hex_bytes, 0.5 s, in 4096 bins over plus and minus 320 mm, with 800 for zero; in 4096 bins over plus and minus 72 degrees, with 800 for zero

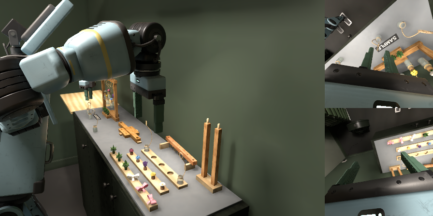R -38 232 607, 0 100 1, -48 0 88, 110. L -478 444 1559, 0 100 0, 36 0 93, 28. Base. Camera 602, 0 31 95, 100 -1 0

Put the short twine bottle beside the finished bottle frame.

8008008008008008000008027F48CE7F9808801BDC800800800
